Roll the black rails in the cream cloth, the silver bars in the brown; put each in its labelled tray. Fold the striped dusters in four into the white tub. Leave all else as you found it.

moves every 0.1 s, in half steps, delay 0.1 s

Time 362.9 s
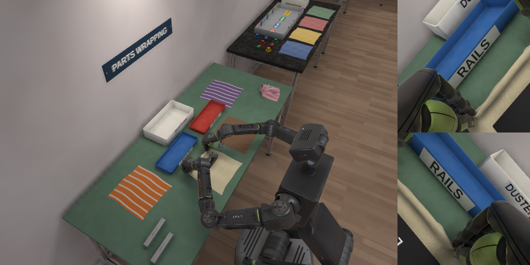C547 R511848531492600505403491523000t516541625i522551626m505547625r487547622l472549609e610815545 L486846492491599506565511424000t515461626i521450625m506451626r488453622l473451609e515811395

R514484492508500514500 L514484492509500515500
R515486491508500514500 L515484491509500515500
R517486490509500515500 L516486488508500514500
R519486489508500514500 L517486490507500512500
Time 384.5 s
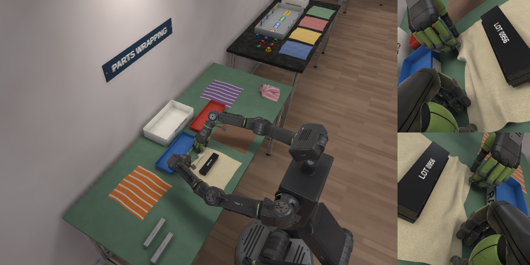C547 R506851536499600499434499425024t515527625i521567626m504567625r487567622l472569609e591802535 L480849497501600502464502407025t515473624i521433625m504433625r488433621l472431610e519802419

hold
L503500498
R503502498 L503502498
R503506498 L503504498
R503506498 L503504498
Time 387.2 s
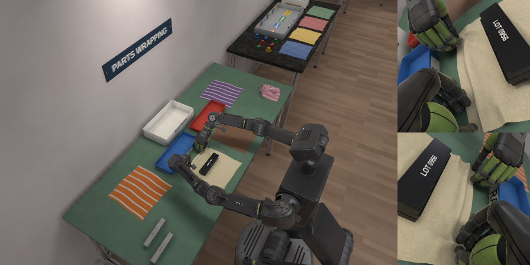C547 R506853535500600500434500425005t516539621i520558623m504560624r487559622l472561609e590803534 L480850497499600501464501407025t516473624i521433625m504433625r488433621l473430609e519802420

Rt500495502
Rm500500501l500498500
Rr500498500
Li500499501
Lt499500500
hold
Rt500500501i501501500m500499500 Lt500495500i500505500m500505500r500504500l500505500
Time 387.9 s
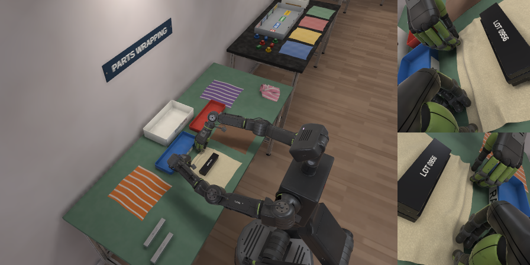C547 R506853535500600500434500425009t516536623i520559624m504560625r487556622l472558609e590803534 L480850497500600501464501407025t515473625i521434626m504433625r488433621l473430610e520801421

Rt501510497i500495499m500496499 L503508498i500506500
R502508499t502522491i500489496m500493497l501499500 Lt500494500i500506500m500506500r500504500l500505500
R501508497t503529486i499484494m501491496 L503510498t500495500i500506500m500506500r500504500l500506500
R501508497t503523488m501493497r500499500l500498500 L504510500t500495500i500506500m500506500r500504500l500506500
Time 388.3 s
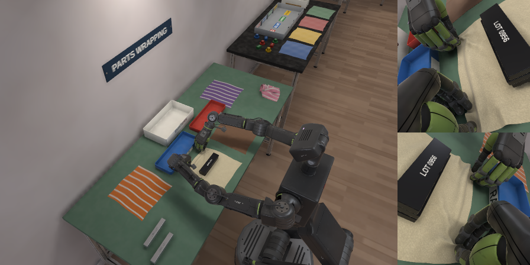C547 R506853535500600500434500425000t516544621i521556623m504555623r487555622l472558609e590803534 L480850497500600501464501407015t515469625i521439626m504439626r488437621l473436610e520802421

Lt500495500i500507500m500506500r500504500l500506500
R501508497t504515492i500487495m500496499r500498500l500498500 L502508499t500494500i500507500m500506500r500504500l500506500
R501508497 Lt500494500i500508499m500506500r500504500l500506500
Rt504515492i499487495m500495499r500498500l500498500 L502510496t500494500i500509498m500506500r500504500l500506500
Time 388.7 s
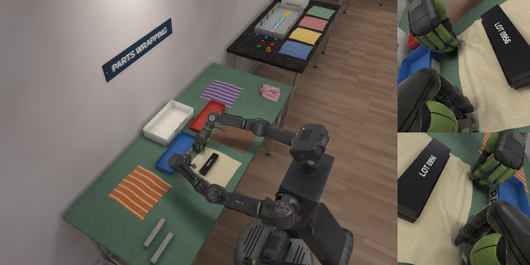C547 R505853535499600500434500425000t515552618i522554623m504552622r487554622l472556609e590803533 L481850498500600501464501407002t515463625i521446627m504446626r488442621l473443610e520801422

R502508496t504516492i498487495r500498499l500498500 L502510496t500494500m500506500r500504500l500506499
R502498499500500500500t500490506i499501502m500500502r500494499l500495500 L502498499500500500500t500493499m500505499r500504500l500505499
Rt500491506i499500502m500499502l500495500 Lt501494498m500501499r500508500
Rt500492505i499498501m500498502 Lt501492497i499507497m500501498
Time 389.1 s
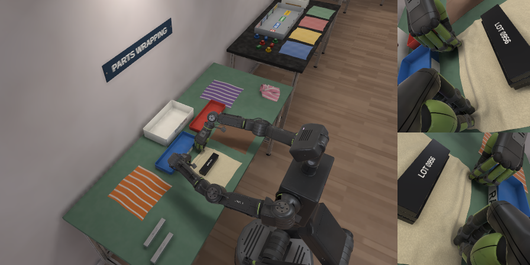C547 R505853535499600500434499425000t515550620i522555625m504552624r487550621l472552610e589803533 L481850498500600501464501407000t514460626i522448626m504452626r488447621l473450609e520801422

Rt500496503i499495500m500496501 Lm500501499
Rt501498502i499494499m500495500 Li499507498
Ri499493499 Lt501491498
Rt501500501i500493498m500497499 Lt503478491i498515494m501505497
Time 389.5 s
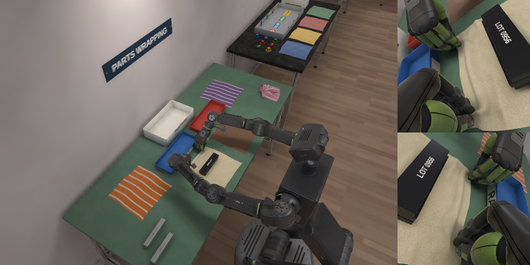C547 R505852535499600500434499425000t514547623i521554626m504549626r487547621l472549609e590802533 L481850498500600501464501407000t514460625i522448626m504452625r488453621l473451609e520801422

Rt502505498i499491497m500496498 Lt505466483i497521490m501509495
R503502498t503518491i498484494m501492496 Lt506463480i496523489m501510495
R503498498t505529483i497478490m502489494 Lm501509495
R503492498t505529483 L502498496t506468482
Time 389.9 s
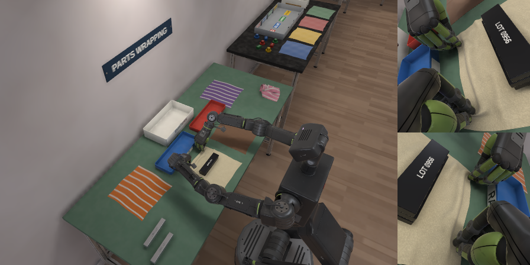C547 R505852535499600500434499425000t514549622i522553626m503547626r487547621l472549609e590803533 L480850498500600501464501407000t513454623i523449626m504452625r488453621l473451609e520801422

R503488498i497478490
R503486498m503490494
hold
Ri497480490
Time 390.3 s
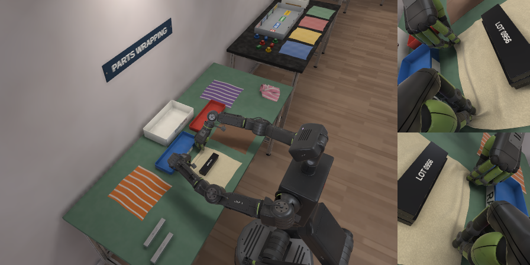C547 R505851535499600500434500425000t513551622i522551626m503547626r487547621l472549609e590802534 L480850498500600501464501407000t514454623i523449626m507450626r488453621l473451609e520801422

R502498499t501493503i499500500m501501500r500502501
Rm501503500r500503500l500504500 Lt505470483
Rt501494502i499498499m501502499r500503500
Rt500494501i499497499m500502500
